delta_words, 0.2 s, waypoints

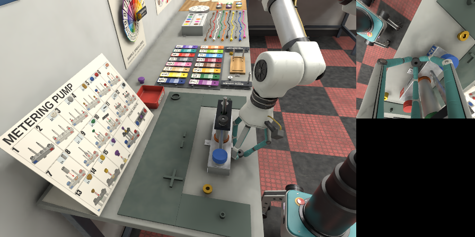R 153 525 417, -14 99 3, -97 -14 20, 23, tips 0 -17 199, 16 9 199, -16 10 199. Base. Camera 550, -5 66 75, 100 7 0

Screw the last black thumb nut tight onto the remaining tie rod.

R up 51 tipaway 0 close 15t500505499i493496498m506496498 B500500500
